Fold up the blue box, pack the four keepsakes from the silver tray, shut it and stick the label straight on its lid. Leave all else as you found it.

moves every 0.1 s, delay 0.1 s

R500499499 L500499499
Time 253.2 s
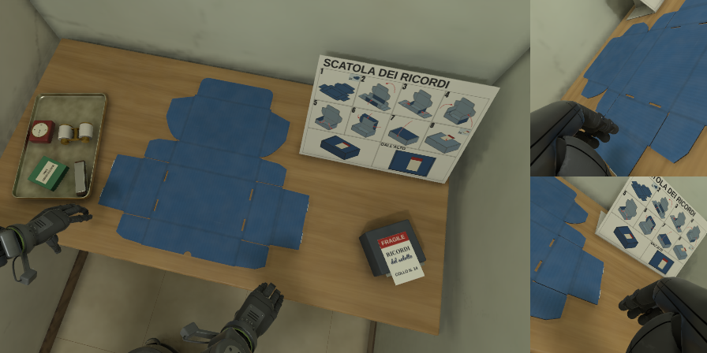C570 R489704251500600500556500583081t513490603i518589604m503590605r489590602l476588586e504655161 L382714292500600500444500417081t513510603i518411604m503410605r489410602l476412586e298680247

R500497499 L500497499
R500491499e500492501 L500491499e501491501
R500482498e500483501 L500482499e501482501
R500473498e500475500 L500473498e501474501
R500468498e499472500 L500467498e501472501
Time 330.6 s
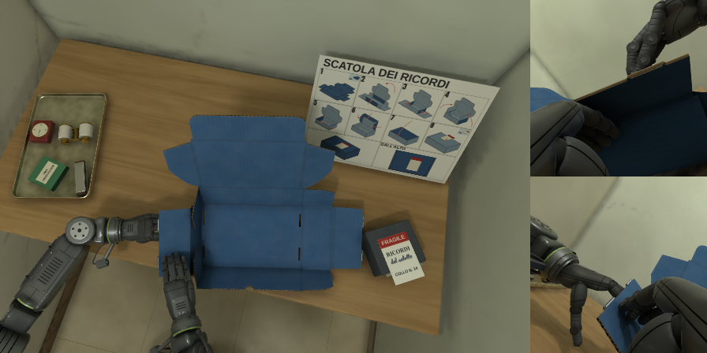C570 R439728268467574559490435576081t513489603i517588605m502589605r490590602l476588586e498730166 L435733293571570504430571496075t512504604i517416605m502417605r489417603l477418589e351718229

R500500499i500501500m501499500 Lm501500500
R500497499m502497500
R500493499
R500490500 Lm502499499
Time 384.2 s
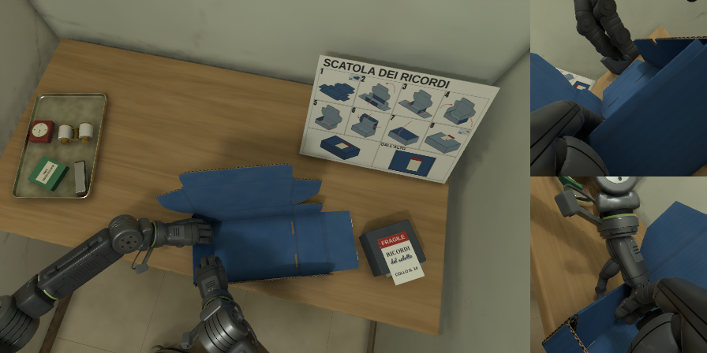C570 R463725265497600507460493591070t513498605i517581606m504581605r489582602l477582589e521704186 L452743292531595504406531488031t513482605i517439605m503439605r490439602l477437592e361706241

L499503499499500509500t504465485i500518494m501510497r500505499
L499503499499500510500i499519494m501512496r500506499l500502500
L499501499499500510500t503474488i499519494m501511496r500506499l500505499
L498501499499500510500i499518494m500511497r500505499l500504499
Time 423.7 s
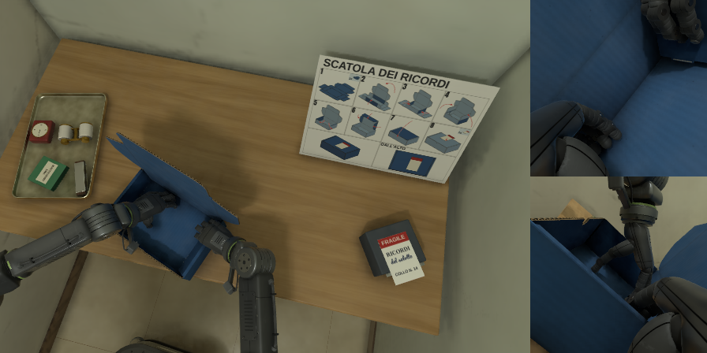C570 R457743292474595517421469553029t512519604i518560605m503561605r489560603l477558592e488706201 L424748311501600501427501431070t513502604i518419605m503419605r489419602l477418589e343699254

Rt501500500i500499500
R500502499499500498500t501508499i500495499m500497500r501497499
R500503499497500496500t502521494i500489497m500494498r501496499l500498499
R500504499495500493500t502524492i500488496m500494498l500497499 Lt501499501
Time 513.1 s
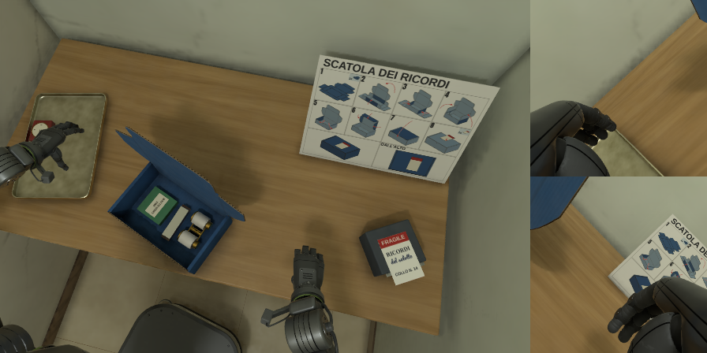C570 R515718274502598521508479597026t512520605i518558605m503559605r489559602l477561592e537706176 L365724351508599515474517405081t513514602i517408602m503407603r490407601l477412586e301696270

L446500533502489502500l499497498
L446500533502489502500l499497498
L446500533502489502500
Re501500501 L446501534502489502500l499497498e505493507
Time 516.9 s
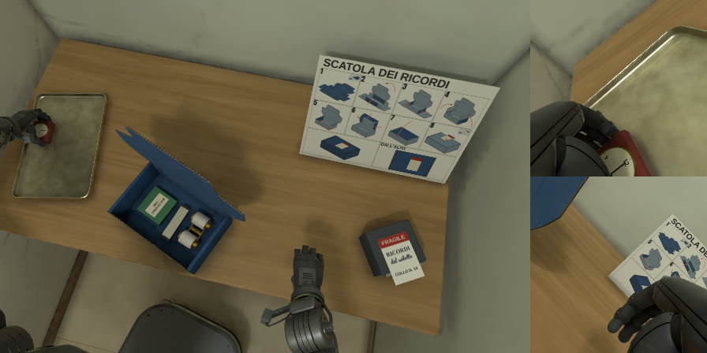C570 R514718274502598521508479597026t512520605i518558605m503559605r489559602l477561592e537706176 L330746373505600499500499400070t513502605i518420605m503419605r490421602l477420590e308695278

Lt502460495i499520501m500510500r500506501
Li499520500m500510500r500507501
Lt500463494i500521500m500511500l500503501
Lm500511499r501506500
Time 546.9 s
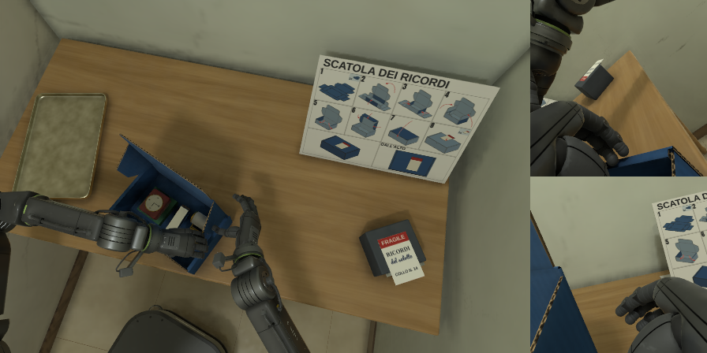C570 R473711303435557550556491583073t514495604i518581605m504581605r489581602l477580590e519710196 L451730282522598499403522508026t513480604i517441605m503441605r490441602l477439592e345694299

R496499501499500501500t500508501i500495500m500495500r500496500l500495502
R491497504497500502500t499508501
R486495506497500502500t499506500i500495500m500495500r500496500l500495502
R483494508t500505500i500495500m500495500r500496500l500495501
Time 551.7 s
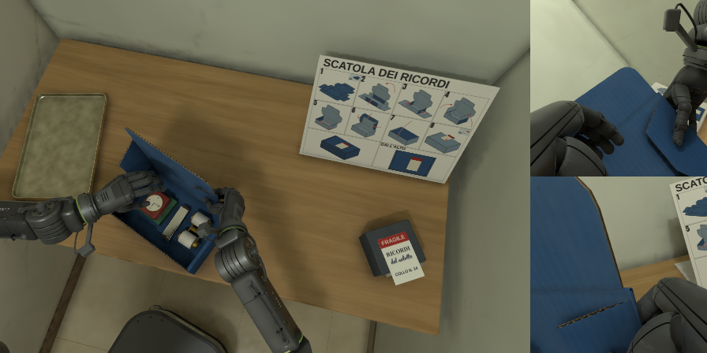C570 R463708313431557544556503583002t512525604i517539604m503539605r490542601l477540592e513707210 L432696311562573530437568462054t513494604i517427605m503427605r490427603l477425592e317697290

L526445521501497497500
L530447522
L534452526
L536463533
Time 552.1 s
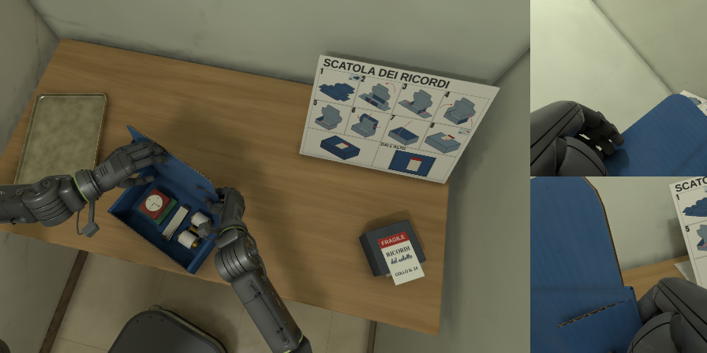C570 R464708313431557544556503583002t513525604i518539605m503540605r490542600l477540592e513707210 L440678320564569534443572460054t513494604i517427605m503427605r490428602l477425592e328689294

Rt502533484m502486491l499500500 L537477541
L536492546e544491506
L532504545e538496504
R498503499500500500500t501532484l501499500 L525514536t499496500
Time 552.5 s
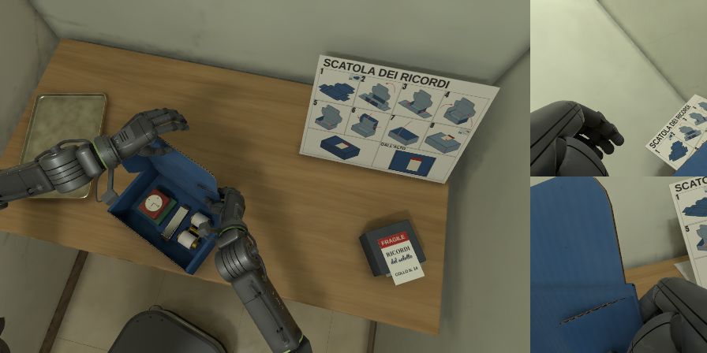C570 R464708313431557544556503583002t513526604i518540605m503539605r490541600l476540592e513707210 L452668333564570533443571459057t513497604i517427605m503427605r490427603l477425592e343684297

Rt499531485i497479488 L515525522t498495500
L507527511
L502520503t497497500
hold
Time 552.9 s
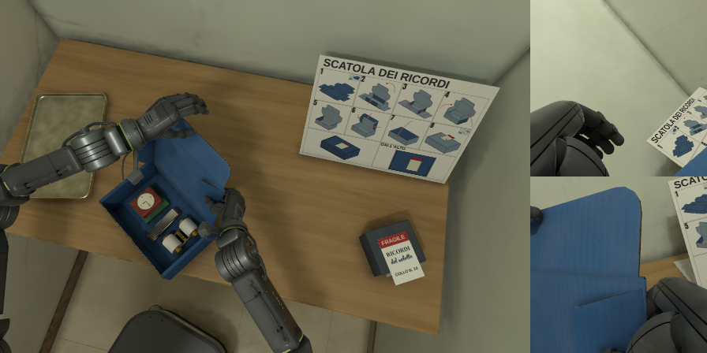C570 R464709314431557544556504583001t516526604i518542605m504537604r490541600l477540592e513707210 L459674343564569534443572460053t514493604i517427605m503427605r490427603l477425592e350685298

Rt495532484i497477487m501490493l500499500
Lt498502500
Lt499503501
Rt494531484 L499499499t499504501
R499497498 L497494497
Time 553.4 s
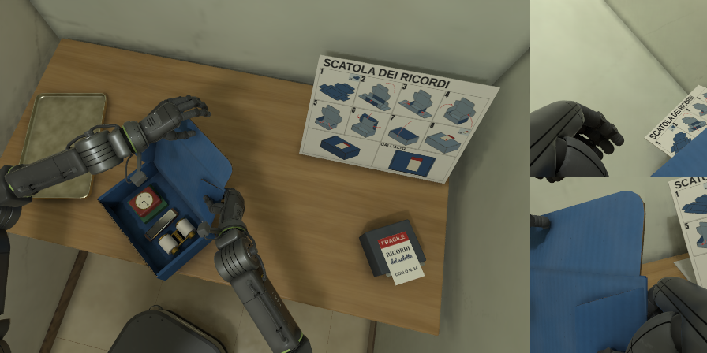C570 R463709314431557544556504583001t516526604i518542606m504536604r490541600l477539592e513707210 L459677343564569534444572460051t512491604i517427605m503427605r490427603l477425592e350687299

R499496498 L495489495t499504500
R500495498t493531485 L493486493
R500495498 L493484493
R500496499 L493483492
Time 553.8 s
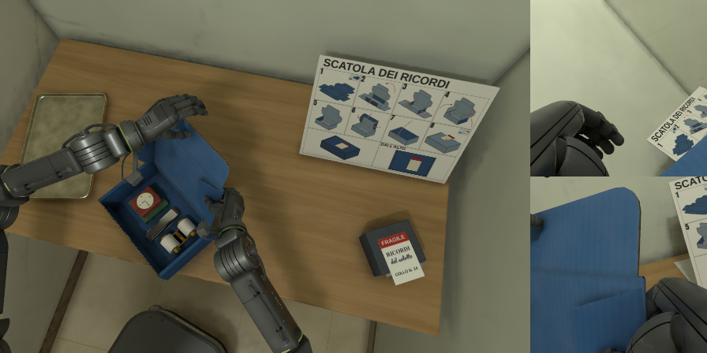C570 R463708313431557544556504583001t516526604i518542605m504537604r490541600l477539592e513707210 L458674342564569534443572460057t512496605i517427605m503427605r490427603l477425592e349686298

R500496499 L493483492t500497500
R499496499 L493483492
R499496498t494532484i497478488 L493483493t500496499
R499496498 L493483493t500496499
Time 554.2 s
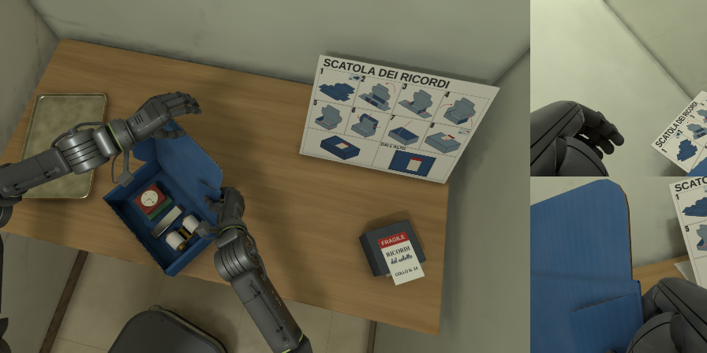C570 R463707314431557544556503583002t514525604i518541605m504537604r490541600l477539592e513706211 L456668340564569534444572460057t512497605i517427605m503427605r490427603l477425592e347683298

L494486494t500496499
Ri497481489 L496490495t500499500
hold
Lt500501501
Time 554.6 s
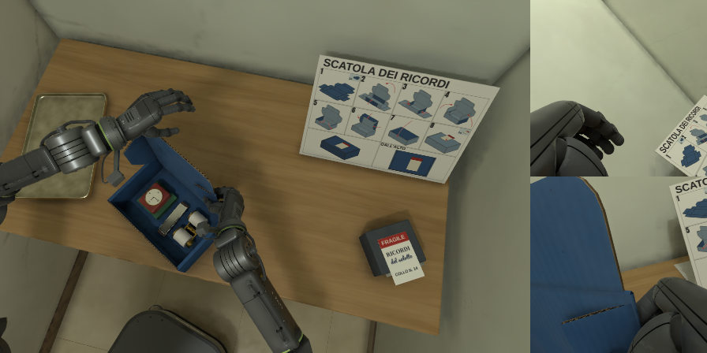C570 R463706313431557544556503583002t511524604i518539604m504538605r490541600l477539592e513706211 L454663338564569534444572460053t512493604i517427605m503427605r490427603l477425592e346681297

Ri497482491m501488492
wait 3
R500498498 L499500498
hold
hold
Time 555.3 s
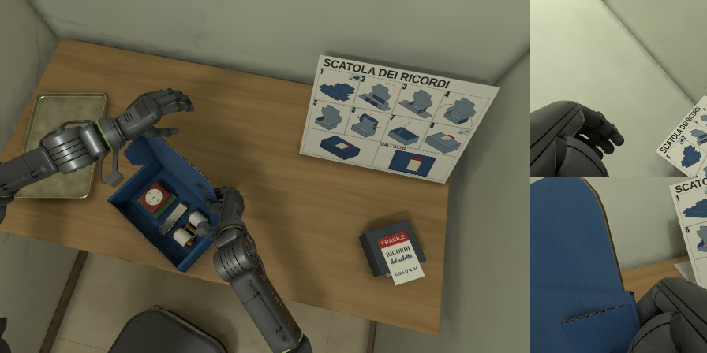C570 R463707313431557544556503583002t511524604i518539604m504538605r490541600l477539592e513706211 L454663338564569534444572460054t512494605i517427605m503427605r490427603l477425592e346681297

R500498498
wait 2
R500500499 L502506497500503501500
R500502499 L504512496499506502500
R500504499 L506518496499509502500
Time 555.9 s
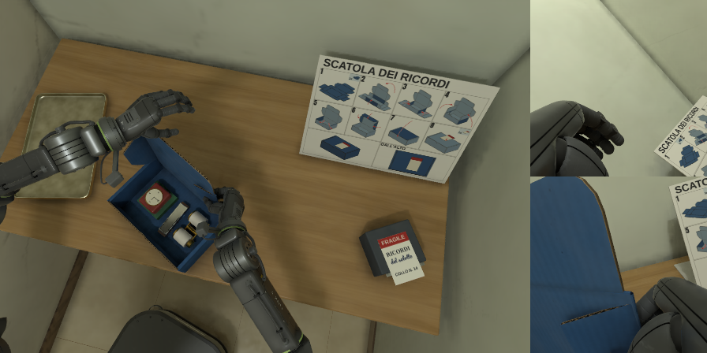C570 R463706313431557544556503583002t511524604i518539604m504538605r490541600l477539592e513706211 L454664338564569533442572461054t512494605i517427605m503427605r490427603l477425592e346681297

R500504498m501487491 L507517496499510502500e502505501
R500502498 L505512496
L502506497
hold
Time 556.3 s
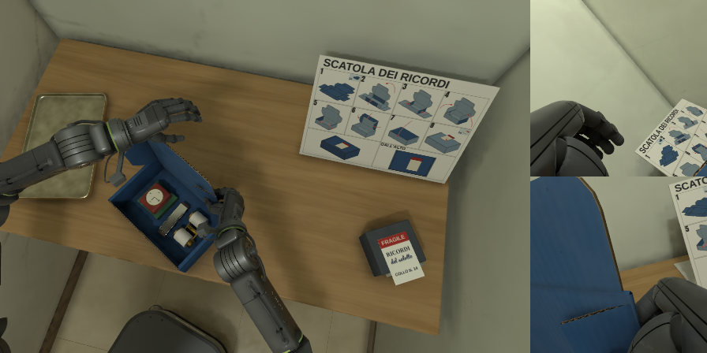C570 R463707313431557544556503583002t511524604i518539604m504538604r490541600l477539592e513707210 L456670337565571526437570466054t512494605i517427605m503427605r490427603l477425592e346683298

hold
hold
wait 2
L493499491499500502500
R500502499 L486500482498500504500
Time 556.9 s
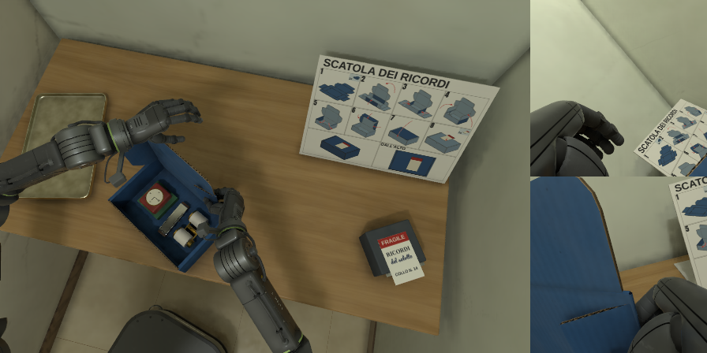C570 R463707313431557544556503583002t511524604i518539604m504538604r490541600l477539592e513707210 L456670337565571526437570466054t512494605i517427605m503427605r490427603l477425592e346683298

L481500476497500506500
L480502474496500507500
L481506476495500509500t501502500
R501503500t499535484i498485492 L482510477494500510500
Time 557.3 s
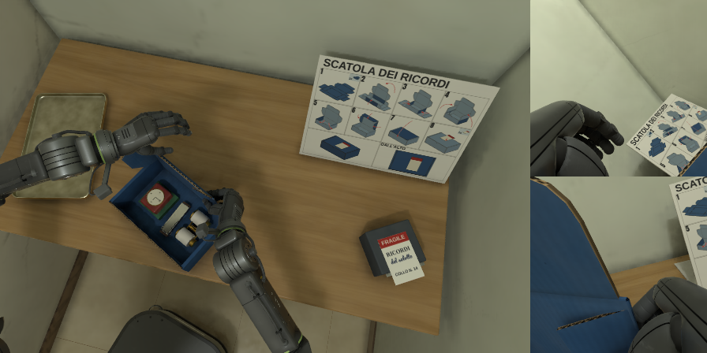C570 R463708313431557544556503583002t510523604i518537604m504538604r490541600l477539592e513707210 L450671329560576523433564463052t512492605i517427605m503427605r490427603l477425592e341682297

L484515479493501512500t501504499
Rt501536483i498488493 L486518482493501513500t501504499
R501502500 L491514488495501510500t501505499
Rt503537483i499491495m501488492l500498499 Lt501506499
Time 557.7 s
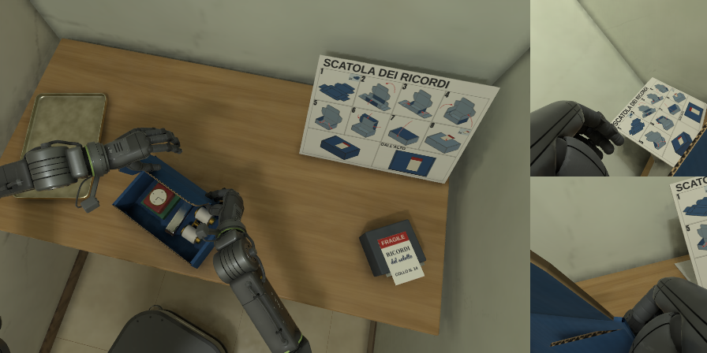C570 R463708313431557544556503583002t508521604i517534602m504538604r490541600l477541592e513707210 L444676322549585517425552459051t513491604i517427605m503427605r490427603l477425592e337681295

Ri499493496 L499502498499500502500
L499501499t501507500
Lt500508500
Rt506537483l499497499 L499499499500499500500t500508500
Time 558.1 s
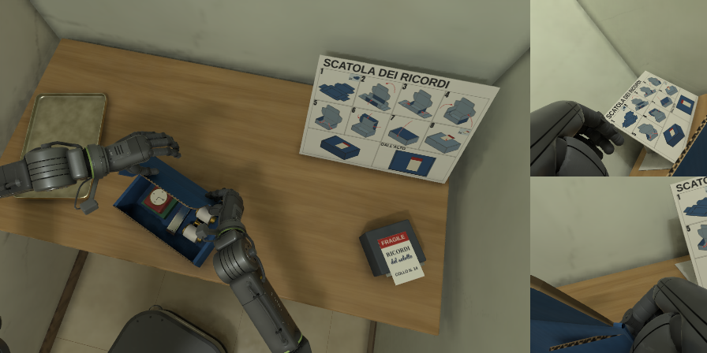C570 R463708313431557544556502583002t507521604i517534602m504538604r490541600l477541592e513707210 L443677321547587515423548458052t513492604i517427605m503427605r490427603l477425592e337680295

R504499503 L499494500501493501500t500508500
R506498505 L499488500501486503500e507481496
R507496507t507537483i499494497 L499483499501481504500
R506495506 L499481498500479505500
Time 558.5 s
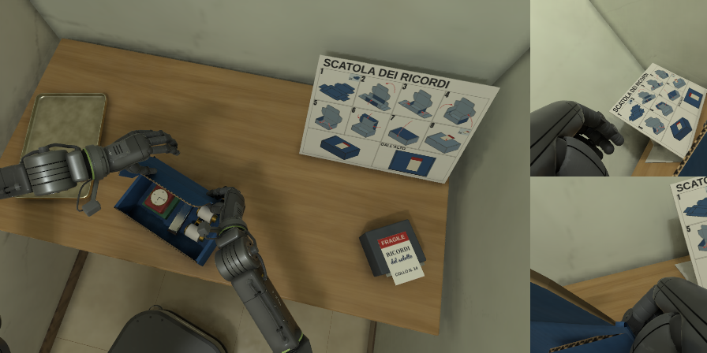C570 R464708314431558544555503583002t507521604i517534602m504538604r490542600l477542593e513707211 L443676322543588519426546451055t512495605i517427605m503427605r490427603l477425592e337678295

R507495507 L498480498500478505500t501505499
R507496508t509538483i499495498l498495498 L498480499501478505500
R508497510 L498480500501478504500t502505499e520470490
R507498509l498494498 L499481500501479504500e519468487
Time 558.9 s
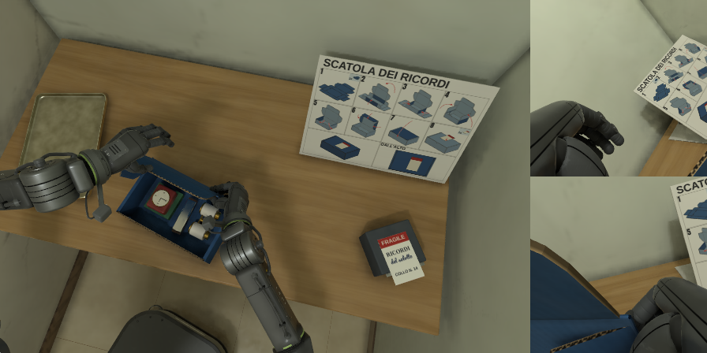C570 R466707317431558544555503583002t507522604i517534603m504538604r490542601l477543593e513707212 L442670322531591528438542434055t512494604i517427605m503427605r490427603l477425592e342669293

R504498506i498490495 L499486499501485503500t501500500e514475489
Rt506532486l498497499 Lt499496501
Rt506534483i498487493m502486490
Rt506532486i498490495m501487491 Lt499497500
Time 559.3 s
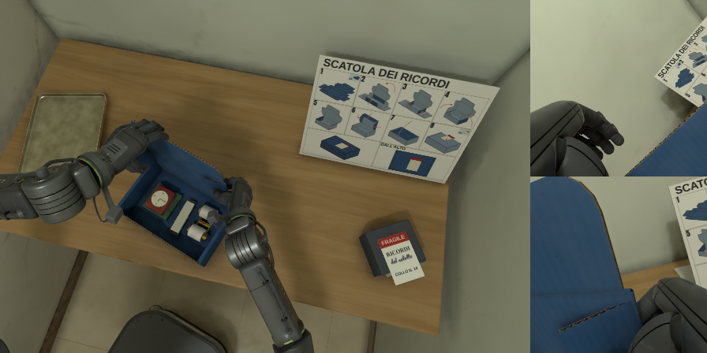C570 R468707319431557544556503583002t510524604i518538604m504539605r490541600l477540592e512706214 L442666322523591533448541425057t513497604i517427605m503427605r490427603l477425592e347661289

Rt505527490i498493497m501488492r500501501 L499499499t500498500
Rt506531486i498489494m502486490 L500500500t500503500i500496500m500496500r500496500l500498499
Rt506534484i499486493r500499500 L505504508500499500500t500509500i500491500m500491500r500491500l500493497e506498499
L511509516500497500500t500514499i500486500m500486500r500489499l500490496e512496498
Rm502485490 L515513522500496500500t500516497i500484497m500483498r500484498l500488494e517498499
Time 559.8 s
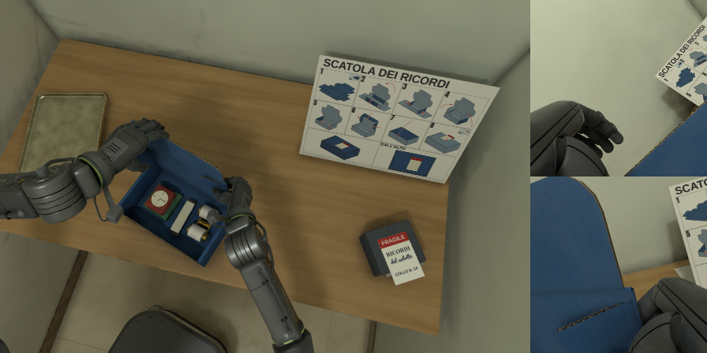C570 R468707319431557544556503583002t510524604i518539604m503539605r490542601l477541592e512706214 L442666323523591533449541424062t512498605i518423605m503423605r490423603l477423591e348660289

L515516523500496500500t500517494i500485494m500484495r500485496l500487492
L512521519501497500500i500489494m500489495r500487495
L509526514i500490495
L506530508501499499500l499496497
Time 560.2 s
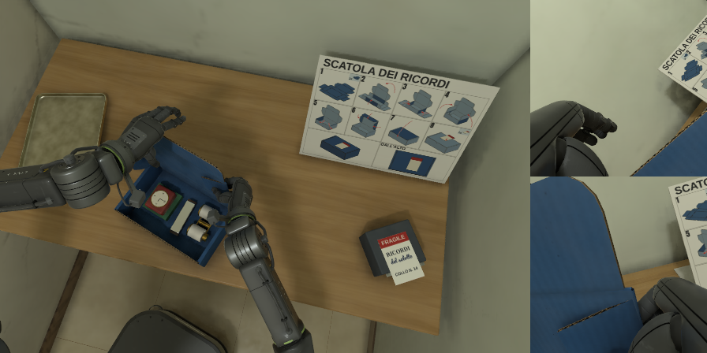C570 R468707319431557544556503583002t510524604i517538604m503539605r490541601l477541592e512706214 L447672331521592534452540422081t513517600i517407603m503404601r489405599l478410584e353661289

L503532505
L501528503l499497498
L500523501l499497498e500508504
Re500498500 L500516500500500500500
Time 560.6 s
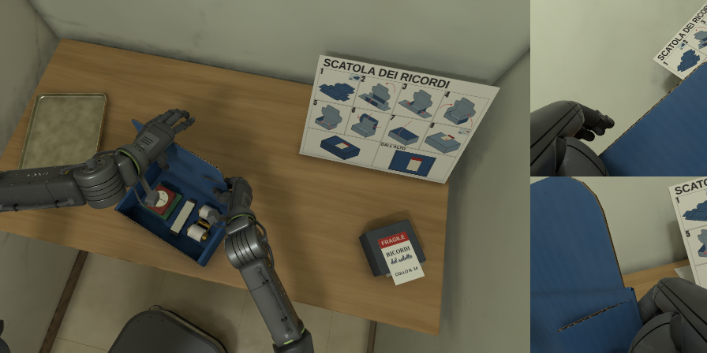C570 R468707319431557544556503583002t510524604i517538604m503539605r490541601l477541592e512706214 L449682334521591535453541422081t512519599i517403601m503402600r489401597l477407582e354666292

Rt507534484m502485489l499497499 L499513499
hold
L499504499
hold
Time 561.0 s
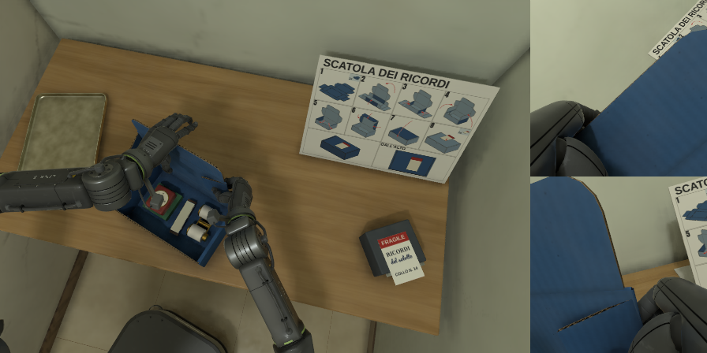C570 R468707319431557544556503583002t510524604i517538604m503539605r490541601l477541592e512706214 L449687334521591535453541422081t513520599i517403601m503402600r489401597l476405580e353667293

hold
R499499499
hold
L499501498
L498503496501500499500
L497504494502500499500
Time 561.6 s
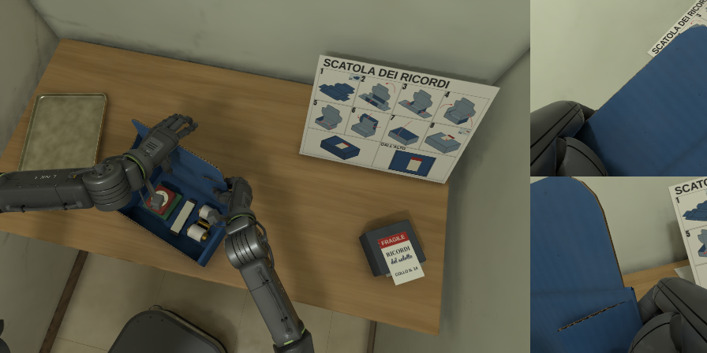C570 R468707319431557544556503583002t510524604i517538604m503539605r490541601l477541592e512706214 L449688334521591535453541422081t513520599i517403601m503402600r489401597l476405580e353667293

L495504492503500498500
L495503491504500498500
Rt508534484i499487494m502484489 L495503491504500497500l500500499
L496503494503500498500
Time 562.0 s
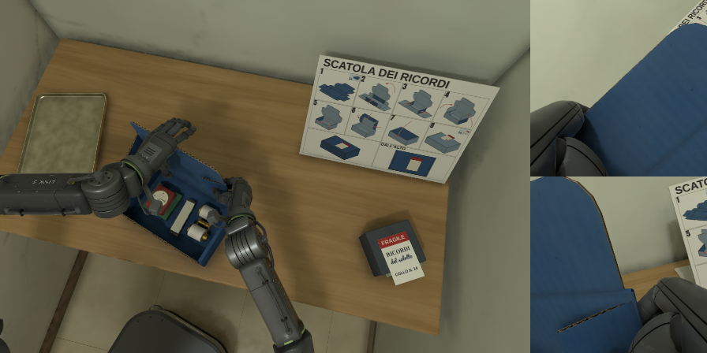C570 R468707319431557544555503583002t510524604i517538604m503539605r490541601l477541592e512706214 L448689332523590538454544423081t513520599i517403601m503402600r489401597l476404580e351668293

hold
Ll500500499
Ll500500499
hold
L499502499
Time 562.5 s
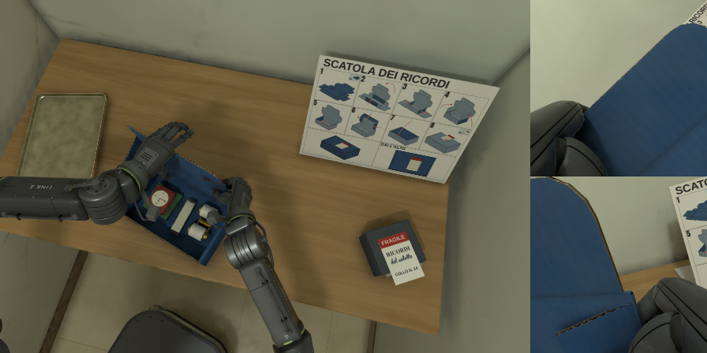C570 R468707319431557544555503583002t510524604i517538604m503539605r490541601l477541592e512706214 L447689331524588540454547425081t512520599i517403601m503402600r489401597l477407582e349668293

L497504496502499498500l499497497
L495506492503499497500
Rt510535483i499489494m502484488l500496499 L494508490505499496500l499497497
L493509490506499496500l499497497
Ri499490495 L494511491507499495500
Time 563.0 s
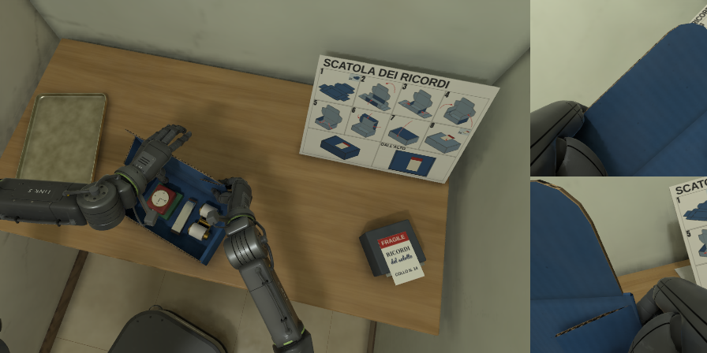C570 R467707319431557544555503583002t510523604i517537604m503538605r490541601l476541592e512706214 L446689329526586543455550426081t512519599i517403601m503402600r489401597l477406582e348668293

L495513492507500494500l499497496
Ri499492496 L496515493508500494500l499497496
L496515495508500494500l499496495e495511504
Ri499490495l500495498 L498513497506500495500l498496495e498508503
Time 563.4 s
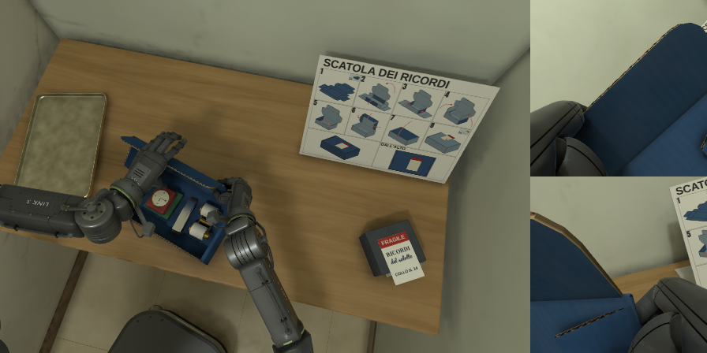C570 R468707319431557544555502583002t510523604i517538604m503539605r490542601l477542592e512706214 L444691326530581551458559431081t513519599i517403600m503402600r489401597l476405580e345671294

Ri500488494 Ll498495494
Ll498496494
Ll499496495
Rt509534484i498490495 Ll499497496
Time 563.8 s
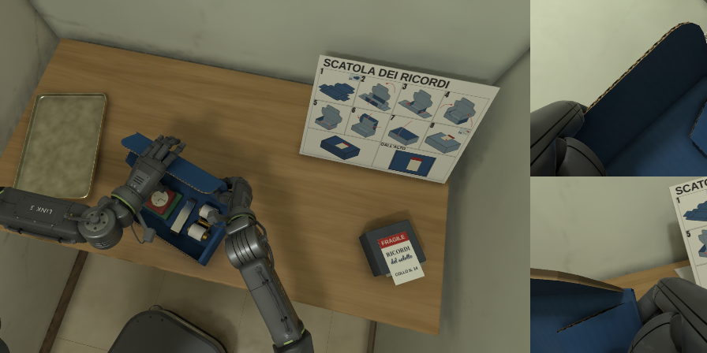C570 R468707319431557544555503583002t511524604i518538604m503539605r490541601l477540592e512706214 L444693325533576556460565435081t513520599i517402600m503402600r489401597l475401577e344672294

L500504500l499498496
L499507499503499498500l500499497
L498510497506499496500l500499497
L498513497509500494500i500498498l500499498
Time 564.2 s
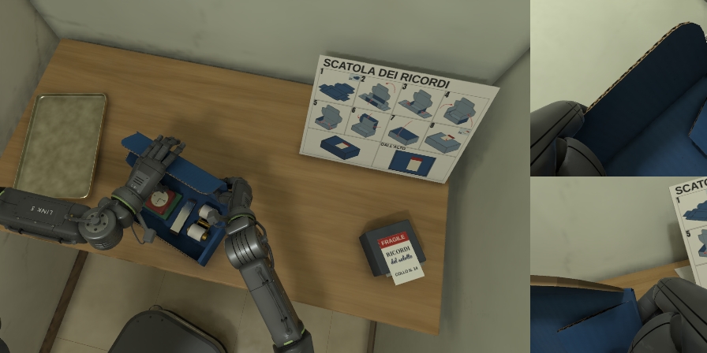C570 R468707319431557544555503583002t511524604i518538604m503539605r490541601l477540592e512706214 L444694325533575557461566436081t512520598i517402600m503402600r489401597l475400576e344672294

L499515498511500492500t500499500l500499498
L500516499512500492500l499500498
L500516500513500492500l499500498
L501516501512500493500l499499498
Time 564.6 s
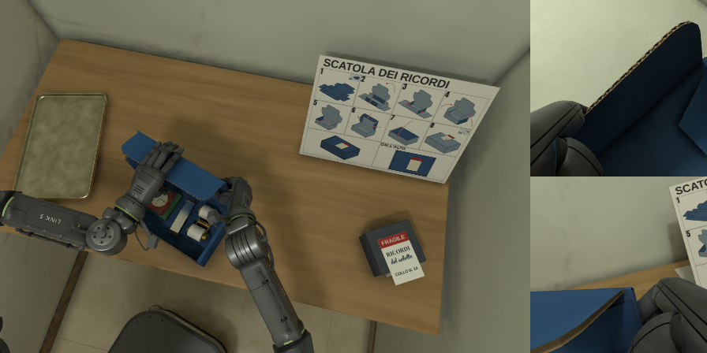C570 R468707319431557544555503583002t511524604i518539604m503539605r490541601l477540592e512706214 L443698325539564566467577445081t513519598i517403601m503402600r489401597l475401577e344678296

L502515502511500493500l500499498e508515504
L503514503510500493500l500499497e508515504
Ri498488494m502483487 L503512503510500494500l500499497
L502509502507500496500i501497497l499499497
